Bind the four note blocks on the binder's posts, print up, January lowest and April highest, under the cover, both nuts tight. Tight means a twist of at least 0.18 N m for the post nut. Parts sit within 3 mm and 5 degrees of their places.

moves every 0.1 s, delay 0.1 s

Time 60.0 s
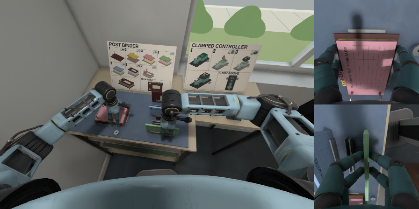C557 R514637306500600500486500401005t519489631i519510632m481510631r481489632e590580296 L445655334499600501486501401112t519566631i519434631m481434631r481566631e404595270

Rt500515492i500476486m500478487r500523487
Rt500524486i500465476m500467476r500535475
Rt500525485i500464474m500466474r500537473
R500494499t500524486m500466475r500536474 L500494499
R500485499 L500484499
R496474499500501501500 L500470499501501500500
R490465500499503501500 L498457499502503498500
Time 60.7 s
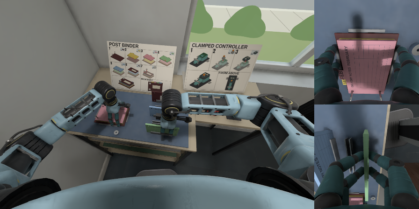C557 R514636306500600499486500401001t519491630i519508630m481508630r481491631e590579296 L445653334499600502486501401112t519566631i519434631m481434631r481566631e403595270

R477461502497507503500 L495454499505507496500
R460461505495512504500 L492460499509511493500e476483488
R447463507493515506500 L489470498512514491500
R438463508492517507500 L488477498513516489500
R438465508491519508500 L488480498514517488500
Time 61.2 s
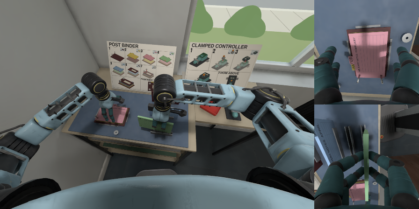C557 R501621308495600494473493404001t519491630i519508630m481508630r481491631e577576302 L443637334507599512475513404112t519566631i519434631m481434631r481566631e393588265

R442468509490520508500 L488481498514517488500
R451474510490521509500 L489482498514517488500
R464482512490522509500 L490482499514518489500
R477490513490522510500 L494482498514518489500
R489498514490522510500 L497481498514518489500
